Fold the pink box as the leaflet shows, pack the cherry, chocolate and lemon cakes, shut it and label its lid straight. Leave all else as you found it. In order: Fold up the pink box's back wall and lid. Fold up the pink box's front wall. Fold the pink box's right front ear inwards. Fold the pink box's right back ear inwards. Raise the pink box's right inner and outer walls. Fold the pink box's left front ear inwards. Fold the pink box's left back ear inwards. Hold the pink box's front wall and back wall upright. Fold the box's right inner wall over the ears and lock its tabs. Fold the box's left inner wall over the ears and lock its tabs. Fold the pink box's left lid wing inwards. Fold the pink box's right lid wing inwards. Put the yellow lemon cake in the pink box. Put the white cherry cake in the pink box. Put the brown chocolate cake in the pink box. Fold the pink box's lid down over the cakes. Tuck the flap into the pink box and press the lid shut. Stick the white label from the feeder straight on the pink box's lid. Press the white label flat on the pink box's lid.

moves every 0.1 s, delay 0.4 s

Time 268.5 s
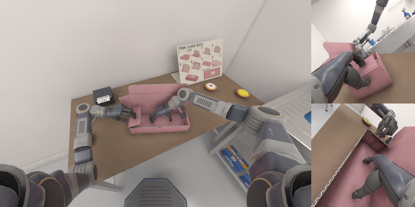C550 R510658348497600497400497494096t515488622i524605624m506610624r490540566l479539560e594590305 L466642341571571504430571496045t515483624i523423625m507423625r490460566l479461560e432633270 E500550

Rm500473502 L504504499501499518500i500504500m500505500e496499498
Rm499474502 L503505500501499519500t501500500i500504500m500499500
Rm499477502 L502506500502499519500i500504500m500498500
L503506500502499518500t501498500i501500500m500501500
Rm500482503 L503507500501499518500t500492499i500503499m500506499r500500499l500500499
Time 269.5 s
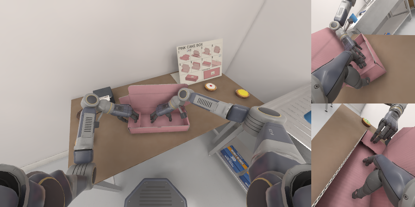C550 R510658348496600498400496494096t515489623i524605624m506599626r490540566l479539560e594591305 L466647341520598509402520496033t515479624i524431625m507430625r490460566l479461559e431633270 E500550

Rm499491502 L498504500i500503500
Rm500493502 Lm500502500
Rm500494503 L499502501
Rt500502500m500495503 L499501501t500497500i500504500m500504500
Rm500496503 Lt500495499i499505499r500499499l501500499
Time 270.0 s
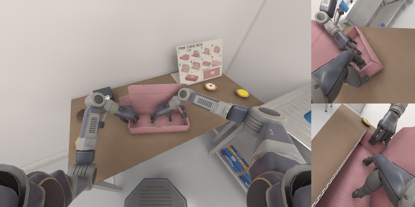C550 R510658348496600498400496494096t515490623i524605624m506600626r490540566l479539560e594591305 L465650341505599511400505495024t515473623i524433625m506434624r490460563l478460557e431633270 E500550

Rm499497502 Lt500494499i499506499m500505499
Rm499497502 Lt500494499i499506499m500506499r500499499
Rm499498502 Lt501494498i500507499m500506498r500500499l500500499
Rm499499502 Lt501493498i500507499m500506498
Rm499500502 Lt501491498i499508499m500507498r500500499
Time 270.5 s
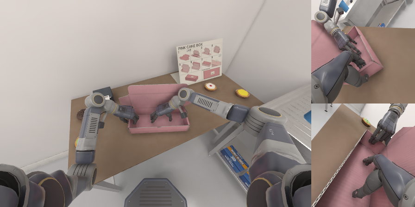C550 R510658348496600498400496494096t515491623i524605624m507601626r490540566l479539560e594591305 L465650341505599511400505495019t515470623i523435625m506436625r490459563l479460557e431633270 E500550

Rm499501502 Lt501490498i499508498m500508498
Rt500501501m499502502 Lt501489497i498509497l500500499
Rm499503502 Lt501487496m499508497r500500499
L499501501t501486495i498510497m499509496
Rt501500500m499504501 L501500501t501485495i499510497r500499499
Rm499505501 L502498501t502484495m499510496
Rm499506501 L502498501t502481493i499512496m499511496r500499499l501500499
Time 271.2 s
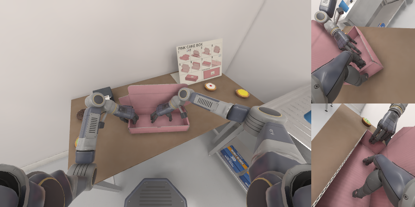C550 R510658348497600497400497494096t515492623i524605624m506602626r490540566l479539560e594591305 L465650341505599511400505495014t516467623i523438625m507439625r490459561l478460555e431633270 E500550

Rm499507501 Lt502479492
L500498501t502477491i498512496
Rm499508501 L499499501t503476491m500511495r499500499l500499499
Rm499509500 Lt503475490i497513496
Rm499510500 L499499500t503474489m500512494
hold
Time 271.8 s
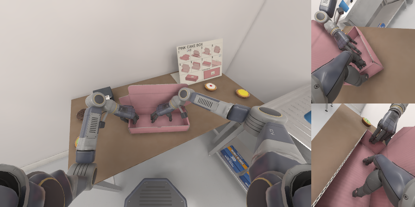C550 R510658348497600497400497494096t515492624i524605624m507602626r490540566l479539560e594591305 L466650341505599511400505495013t515469624i524440625m506441625r490458560l479460554e431633270 E500550

Rm498511500 Lt503472488i498515494m499513493r500500499
Rm498511499
Rt501499499m498512499 Lt503470487i498516493m499514493l500500499
hold
Lt503468486i497516493m499515493r500499499
Rt502500500 L499499500t504467485i496517493m498515492
Rm500501501 L498499500
Rm500498502 L497498500t504466483i497518492m499517491r500500499l500499499
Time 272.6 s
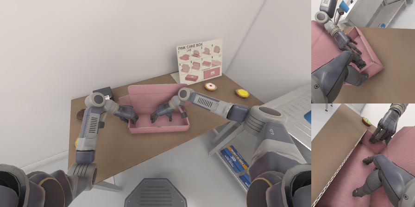C550 R510658348498600497400498494096t515492623i524605624m506608625r490540566l479539560e594590306 L465650341505599511400506495012t516468623i524440625m506441625r490458558l478459553e431633270 E500550

Rm501495502
Ri499501500m501492503 L498497501t505465482i498520491m499518490
Rm501490503
Rm501488503
Rm501486503
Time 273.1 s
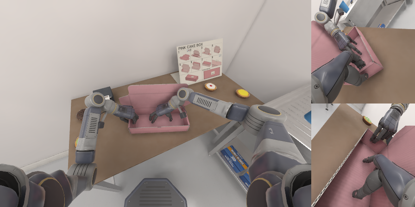C550 R510658348499600497400499494096t516491622i524605624m505617624r490540566l479539560e593590306 L465650341505599511400506495012t515467623i523440625m506440625r490457558l478459552e431633270 E500550

Rt501502501m501484503 Lt504463481i495518492m502517492r500499499
Rm501483503
Rm501481503
Rm502480504
Rt500504501i501500500m502479504 Li495518492l501500499
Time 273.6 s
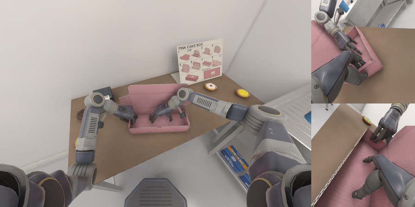C550 R510658348499600497400499494096t516490622i523606624m506616623r490540566l479539560e594590306 L465650340505599511400506495003t516464622i525445624m503445623r490458557l478458552e431633270 E500550

Rt500505501m502478504
Rm501477504
Rm501477504 L501501500
Rm501478503 L501509500
Rm501479503 L500516499
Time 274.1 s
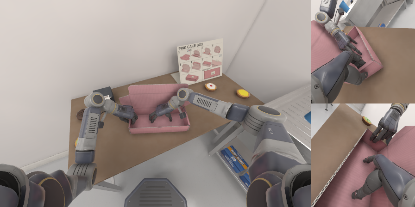C550 R510658348498600497400498494096t516488622i524606624m506613623r490540566l479539560e594590305 L465650340505599511400506495003t517463623i525445624m505445624r490457556l478458551e431633270 E500550

Rt500503501 L500520500
Rm501482503 L501522500t504467482i494517492m500517491
Rm501484503 L501525500
Rm501487503 L500527500
Rm501490503
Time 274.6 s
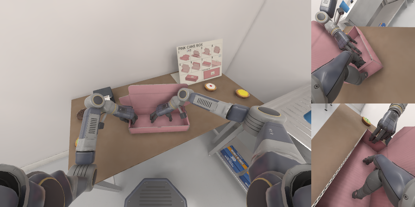C550 R510658349497600498400497495096t515489622i524606624m506604625r490540566l479539560e594591306 L465651342506599513400506495003t516463623i526445624m505445624r490457556l478458551e431633270 E500550

Rm501492503 L500521501
Rm501493503
Rt502502500m501494503
Rm501495503
Rt503501500m501496503
Rt503502501m501497503
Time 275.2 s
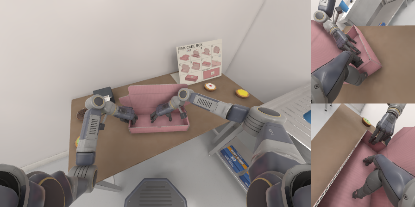C550 R510658349496600498400496494096t514490623i524606624m506600626r490540566l479539560e594591307 L464652342506599514400506495003t515463622i522445624m503445623r490457556l478458551e432634270 E500550

Rm501498502
Rt503502501m501499502 Lt503479491i499511495m501510495
Rm501500502 L501521501t500496499i500502499m500502499
Rt504501500m501501502 Lt500501500i500499500m500499500
Rm501502502 L501517501
Rt503500500m500503501
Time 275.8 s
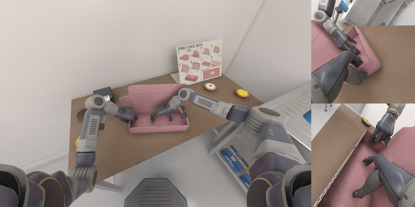C550 R510658349496600498400496494096t514491623i524606624m507601626r490540566l479539560e594591306 L464652342505599514400506495003t515463622i522445624m503445623r490457556l478458551e432634270 E500550

Rt503501500m500504501 Li500499500
Rm500505501
Rm500505501 Lt500496499
Rm499506501 Lt500495498
Rm499506500 Lr500501503
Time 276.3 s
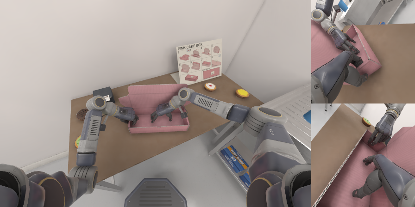C550 R510658349497600498400497494096t515492623i524606624m507602626r490540566l479539560e594591306 L465654342505599514400506495008t514468623i522445624m503445623r490457554l478458550e432634269 E500550

Rt504500500m499507500 Lt500494498
Rm499508500
Lt500493498r500500504
Rm499508500 Lt501492498
Rm499509500 Lt501491497
L499511500t501500499i500489501m500490501r500500507l500500502
Rt505499501m499510500 L500506500t501512501i500480501m501480502r500502513l500501503
Rm499511500 L501499500t501525502i501473501m501473502r499501512l501502506
L500492501t500534502i501471501m502470502r500503512l500501503
Rt504500500 L500486501t500533500i501472500m502471500r499499510l501501505
Rm498509499 L499478500t500523499m502477500r500501502l500501504
Rt503499499 L499472499500500500500t500512498
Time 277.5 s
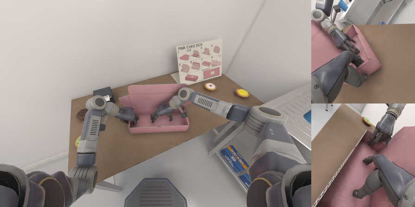C550 R511658349497600498400497494096t515493623i524606624m507604625r490540566l479539560e594590306 L465653341505599514400505495019t515470622i523435625m504436624r490458558l478458552e432634269 E500550

L500467499504500500500i500495499r500501495
Rm499504500 L500470499506500500500i500496499r500500498
Rm499503501 L500484499504500500500r500500498
Rm499502501
Rm499501501
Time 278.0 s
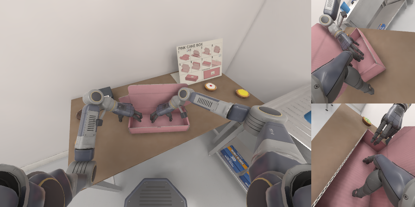C550 R510658348498600498400498494096t516492623i524606624m506610625r490540566l479539560e594590306 L465643341505599512400505495096t515511623i524398625m506395626r490460570l478461559e430632273 E500550

Rm499501501
Rt503500500m499500501
Rm499499501
hold
Rm499498502
Rm499498502
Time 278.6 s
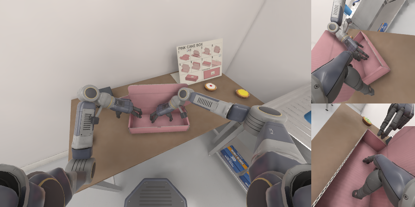C550 R510658348498600498400498494096t516492622i524606624m506610625r490540566l479539560e594590306 L465635341505598518400506495096t515512623i524394624m506394625r490460567l478461559e429631275 E500550

Rm499497502
Rm499496502
hold
Rm500495503
Rm500494503
hold
Rm499493503
hold
Rm499492503
hold
hold
Rm500491503
hold
Rm500490503
hold
Rm499489503
hold
Rt502501501
Rm499488503
hold
Rm500489503
Rm500489503
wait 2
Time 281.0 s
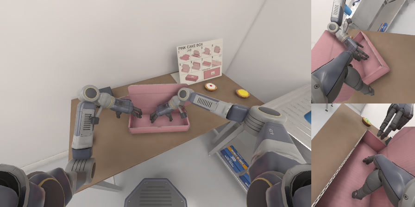C550 R510658348497600498400497494096t516489622i524606624m506607625r490540566l479539560e594590305 L465635341505598518400506495096t515512623i524394624m506394625r490460567l478461559e429631274 E500550

hold
Rm500488503
hold
hold
hold
hold
hold
hold
hold
Rm500487503
hold
hold
hold
hold
hold
hold
hold
hold
Rm500486503
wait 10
Rm501485503
hold
hold
Rt502503500m500485503
hold
hold
hold
hold
hold
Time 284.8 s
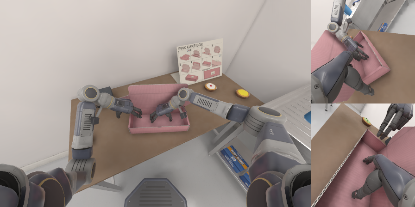C550 R510658348497600498400497494096t516489622i524606624m507607625r490540566l479539560e594591305 L465635341505598518400506495096t515512623i524394624m506394625r490460567l478461559e430631274 E500550

Rm500484503
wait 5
Rt501503501
Rm500483503
L498499500499498499500
L492497499496493495500
L486495498494488492500
L485495498494486491500
L485496497493486491500
L485495497493487491500
L485495498493487491500
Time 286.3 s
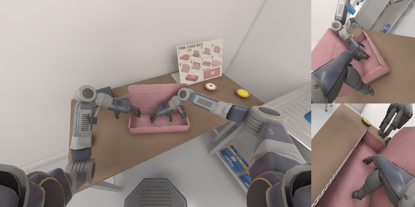C550 R510658348497600498400497494096t516489622i524606624m506607625r490540566l479539560e594591305 L463634340509599514401510488096t515512623i524394624m506394625r490460567l478461559e429631274 E500550

L486495498494486491500
L486496498494486492500
L485496498493487492500
L486496498493487491500
L486496498493487491500
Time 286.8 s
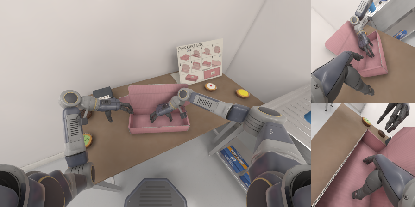C550 R510658348497600498400497494096t516489622i524606624m506607625r490540566l479539560e594591305 L455631338524597506411524460096t515512623i524394624m506394625r490460567l478461559e430633269 E500550

L487496499493487492500
L488498502492487492500
L489500504492487492500
Rt501503500 L491501505491487492500
L492501506490488492500
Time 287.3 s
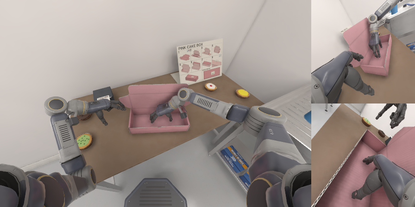C550 R510658348497600498400497494096t516489622i524606624m506607625r490540566l479539560e594591305 L447628337539592502430531436096t515512623i524394624m506394625r490460567l478461559e431634266 E500550

L493502508490488492500
L494504511490488492500
L496506513489489492500
L497506514489490493500
Rt500503501 L499507515489490493500
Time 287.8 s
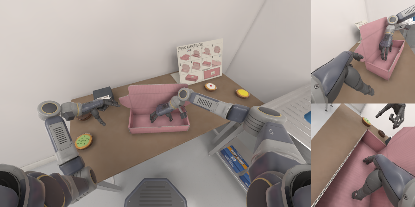C550 R510658348497600498400497494096t516489622i524606624m506607625r490540566l479539560e594591305 L442628339553585498453527416096t515512623i524394624m506394625r490460567l478461559e432635265 E500550

L500508517488489493500
L502508517488490493500e496498504
Rm500483502 L510507513490491493500
L527505506493493495500
L535503502496496498500
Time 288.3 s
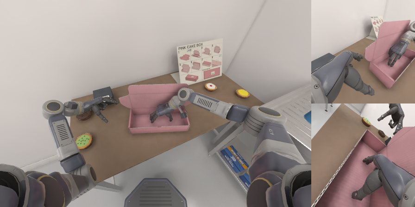C550 R510658348497600498400497494096t516488622i524606624m506607625r490540566l479539560e594591305 L441631347566575493475513404096t515512623i524394624m506394625r490460567l478461559e431634267 E500550

L521501500
Rm500484503 L506500500
hold
hold
hold
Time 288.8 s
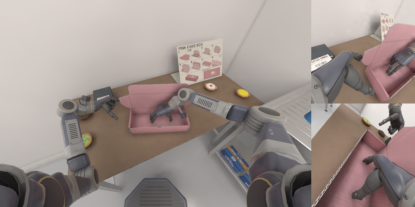C550 R510658348497600498400497494096t516488622i524606624m506606625r490540566l479539560e594591305 L451634351574567491488500401096t515512623i524394624m506394625r490460567l478461559e434635266 E500550

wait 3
L500501485500498500500
L502501470500495500500
L510500467500493500500
L519500471499492500500
L526497479499491500500i500503501
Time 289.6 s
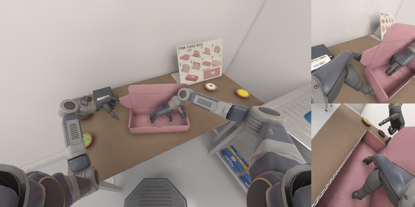C550 R510658348497600498400497494096t516488622i524606624m506606625r490540566l479539560e594591305 L452634350574567492489501401096t515512623i524394624m506394625r490460567l478461559e434635265 E500550

L532493486500490500500i500505502
L535491494500489500500i501506502
Rt500504501 L535491501500487500500i502506502
Rm501483504 L534493509500485500500
L532495515500485499500i503503501
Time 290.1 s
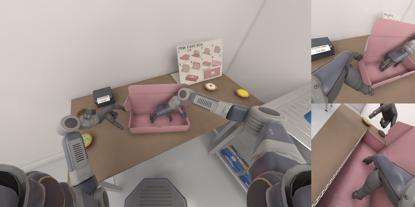C550 R510658348497600498400497494096t516488622i524606624m506606625r490540566l479539560e594591305 L460633336574567504505500400096t515512623i522391623m506394625r490460567l478461559e447639248 E500550

L525497520501489499500i503501501
L517498522501493500500i503499500
L508500515
Rm500483502 L501500504i501497499
Rt499503500m500483502 L491501489500505500500i501496499
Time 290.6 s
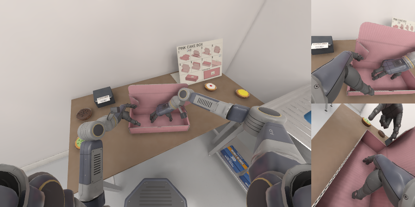C550 R510658348496600498400496494096t516489622i524606624m506607626r490540566l479539560e594591305 L477629340571567523532499405096t515512623i523398625m506394625r490460567l478461559e452638238 E500550

L482503477500510500500i500495498
L476504478500513500500
L472505486500515500500i499497499
L467506493500515500500i499495498
L464507497500513500500i499496499
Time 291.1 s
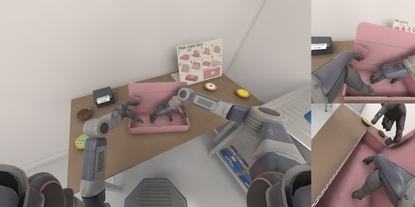C550 R510658348496600497400496494096t516489622i524606624m506606626r490540566l479539560e594591305 L477629341571567523531500405096t515512623i525396625m506394625r490460567l478461559e450639240 E500550

L460506499500509500500i500499500
L460504500500505500500
L475501500i500501500
L492500501
hold
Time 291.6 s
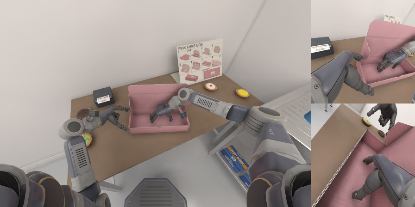C550 R510658348497600497400496494096t516489622i524606624m506607625r490540566l479539560e594591305 L460632335574567505507500400096t515512623i524394624m506394625r490460567l478461559e450639244 E500550

hold
L501501500
Rm501483502
hold
hold
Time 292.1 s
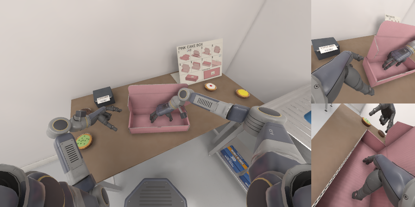C550 R510658348497600498400496494096t516488622i524606624m506607625r490540566l479539560e594591305 L451633335575567503504500400096t515512623i524398626m506394625r490460567l478461559e446639250 E500550

Rt499504501
Rm500483502
hold
hold
Rt499504501
hold
Rm501483503
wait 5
Rt498504500
Rm500483504
hold
Rt498504501
hold
hold
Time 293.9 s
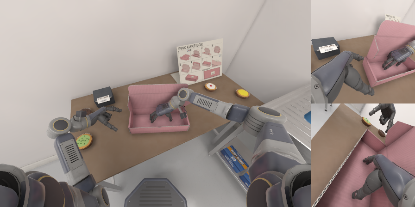C550 R510658348497600498400497495096t516488622i524606624m506606625r490540566l479539560e594591305 L451633335574567503504500400096t515512623i523399626m506394625r490460567l478461559e446639250 E500550

hold
hold
hold
Rm501483502
hold
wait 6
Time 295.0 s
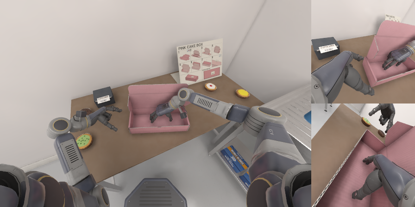C550 R510658348497600497400497495096t515488622i524606624m506606625r490540566l479539560e594591305 L451633335574567503504500400096t515512623i524398626m506394625r490460567l478461559e446639250 E500550

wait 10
R505510497 L503496496501507504500
R505504497 L506491492502514508500
R504499498 L507490490502517509500
R504492497t500499501 L508490488502517509500
R507477494502500497500t501496501m500490501 L508490488503516508500
R510462490506500499500m499507499e521474494 L509490489503516508500
R517460486512500500500m499514498 L510491490504516509500e486496512
R524463483515501501500m499514498 L511493492505516509500e488496511
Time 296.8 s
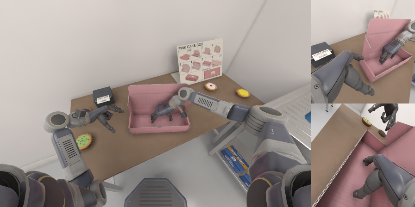C551 R511657347498600496400498494094t514492623i524606624m507596627r490540566l479539560e594590304 L453630330566575491484502401096t515512623i524398626m506394625r490460567l478461559e443638253 E500550

R532467485513505503500 L512494494505515508500
R538473489508509506500m500504499 L515495496506515508500
R537482494501512509500 L517497498508515508500
R533490499495513510500e518509463 L517499500509514508500
R530494501492513510500 L518500502510513507500
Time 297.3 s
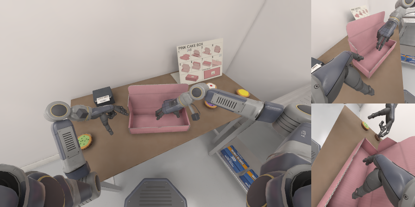C551 R520638341498599515400499496096t515488623i524606624m506604626r490540566l479539560e608578297 L457625325547585479454504411096t515512623i524398626m506394625r490460567l478461559e436636260 E500550

R529496502491513509500 L519501504510513507500
R528497502491513509500 L520502505511512507500
R528497501491513510500 L521503505512512506500
R529496501491513510500e503508479 L521503504512513506500
R529497501491513509500e503504481 L520503504512513507500
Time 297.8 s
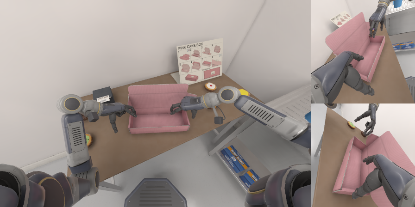C551 R538630340485598513404483520096t515488623i524606624m506607625r490540566l479539560e622581274 L466625325528595483431508428096t515512623i524398625m506394625r490460567l478461559e434635265 E500550

R528497501491513509500e502505482 L520502505512512506500
R527497502492513509500e501505484 L520502505511512506500
R526497502492513509500 L520503505511512507500
R525498503491513509500 L520504504512513506500
R521500505490512509500 L520504504512513506500
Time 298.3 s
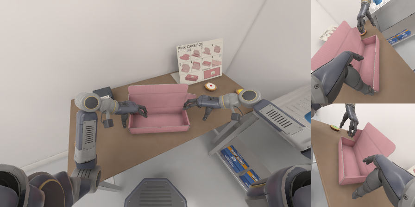C551 R554628341469595502417472547096t515488623i524606624m506607625r490540566l479539560e624586261 L477626329513599500414511450096t515512623i524398625m506394625r490460567l478461559e435634268 E500550

R516501507489512508500 L520505505512512506500
R512503510489512507500e500498506 L519508506512512506500
R508504512488511507500e500497509 L518513507511512506500
R505505514488511507500e500496512 L515525510509511505500
R502506515487511507500e499498514 L511538513507508504500
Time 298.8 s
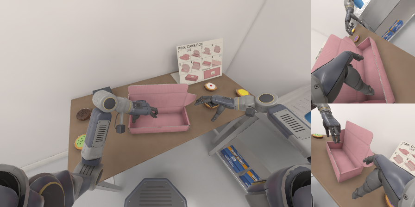C551 R567627343452588495437469571096t515488623i524606624m506607625r490540566l479539560e624589253 L489628333502598520404507475096t515512623i524398625m506394625r490460567l478461559e436633271 E500550

R500507516487511506500e498499515 L505545513505504502500
R498508516487511506500e497499516 L500546511
R497507515487511506500e497498517 L498537507
R492507514488510506500e497498514 L499526503
R477505507491508505500e498498510 L499520500
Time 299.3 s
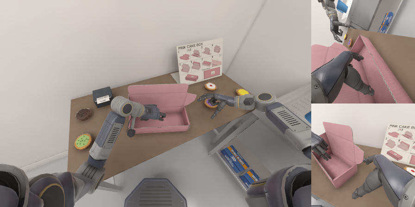C551 R570630351438578487458482589096t515488623i524606624m506607625r490540566l479539560e624588258 L497642340498593537400500494096t515512623i524398625m506394625r490460567l478461559e437634270 E500550

R465503499494505503500 L499516499
R474501496 L498512498i501497499
L499511499
R499501501
R500500501500500500500
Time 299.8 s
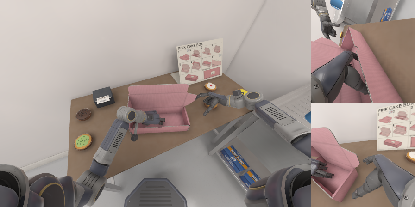C551 R563634357428567483476499597096t515488623i524606624m506607625r490540566l479539560e622587266 L497658343499592538400501495096t515512623i522396625m506394625r490460567l478461559e439637262 E500550

Lt503500501i504498500
Lt504500501i505498500
hold
R499500501 Lt505500500i506500500
Li506500500
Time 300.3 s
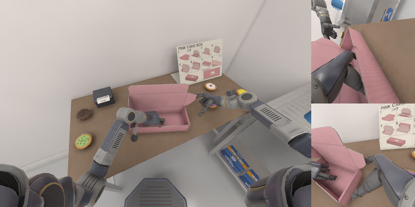C550 R559634357427567483477500597096t515488623i524606624m506607625r490540566l479539560e622587268 L497659344500592539400502494096t513512622i520395624m506394625r490460567l478461559e440637261 E500550

Lt505499500i507501500
Li507501500
hold
Lt505498501i507501501
Lt506497501
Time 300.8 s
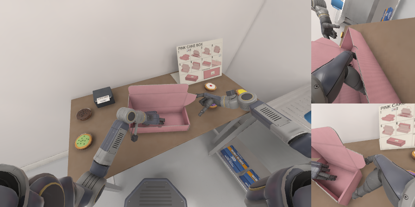C550 R559634357427567483477500597096t515488623i524606624m506607625r490540566l479539560e622587267 L497659344500592539400502494096t514513622i522393624m506394625r490460567l478461559e440637261 E500550

Lt506496501
Lt506495501i507503501
Lt506496501
L500511497498501502500t506496501i506505502
Lt507497501
Lt506497500i506506502
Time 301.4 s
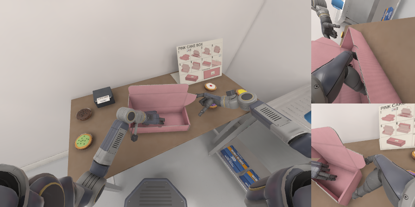C550 R559634357427567483477500597096t515488623i524606624m506607625r490540566l479539560e622587267 L497658344500592539400502494096t515512622i524392623m506394625r490460567l478461559e440637262 E500550

Lt505497500i505507502
Lt506497500
Li505508503
Lt504497501i505509503
Li505509503
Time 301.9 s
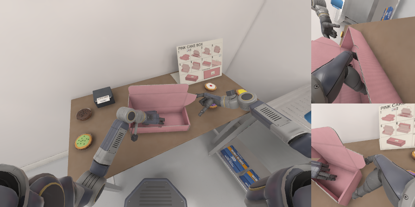C550 R559634357427567483477500597096t515488623i524606624m506607625r490540566l479539560e622587267 L497658344499592539400502494096t516512623i524391623m506394625r490460567l478461559e440637262 E500550

Lt501496501i505509503
Lt504496501i505509503
Lt501496501i505510503
Lt504496501
Lt502496501i505510503
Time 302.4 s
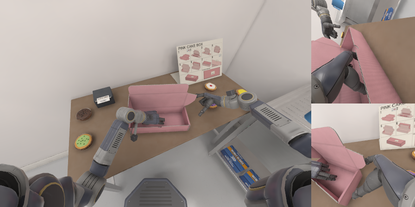C550 R559634357427567483477500597096t515488623i524606624m506607625r490540566l479539560e622587267 L497658344500592539400503494096t515512622i524392623m506394625r490460567l478461559e440637261 E500550

Lt504497501
Lt503497501i505511503
Lt502496501
Re496514497 Lt500496501
Re491526494 Lt504497501i505512504
Re489528495 Lt503497501
Re487528496 Lt505497501
Re485528497 Lt504496502
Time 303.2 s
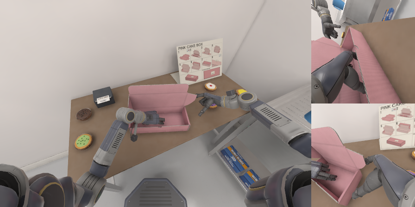C550 R559634357427567483477500597096t515488623i524606624m506607625r490540566l479539560e622587267 L497659344501592539400504494096t514512622i524393624m506394625r490460567l478461559e440637261 E500550

Re484527499 Lt500496502i505512504
Re482526500 Lt503496502
Re481525501 Lt502496501
Re480523502 Lt505496501
Re478522504 Li505511503
